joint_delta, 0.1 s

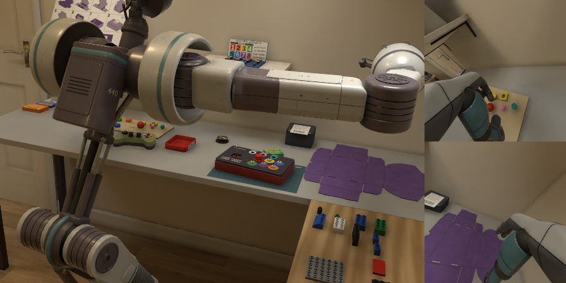R joints 122 84 -90 95 78 -60 23, 714 -635 283, 0 1 -100, 99 -16 0, 119, tips 21 -14 152, 30 130 154, 6 130 155. L joints 92 55 -73 110 40 -102 106, 724 342 112, -1 0 -100, -54 -84 1, 22, tips 24 -28 133, 25 -88 136, 9 -54 92. Torso joints 439. Base. Camera -881 -785 729, 83 43 -36, 48 -88 5

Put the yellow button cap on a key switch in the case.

R501500501500500499500500t500500500 L498529505462500520497500t500500500i500500500m500500500 T499 B500500500
